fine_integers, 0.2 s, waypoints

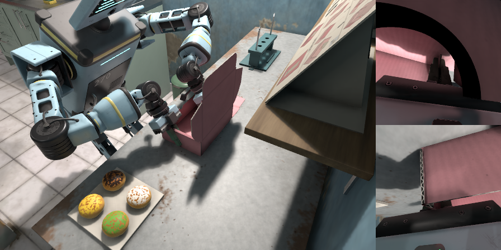R 574 -140 26, 57 -1 -82, 3 100 0, 9. L 616 85 19, 60 12 -79, -20 98 1, 2. Camera 940 -627 657, -41 61 -67, 85 53 -3
57410,-13960,2552,408,25354,-65,929,61612,8493,1875,-2428,24727,907,243

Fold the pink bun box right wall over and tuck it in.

57771,-14039,-105,324,25310,-153,736,62024,8601,343,-2386,24509,849,0
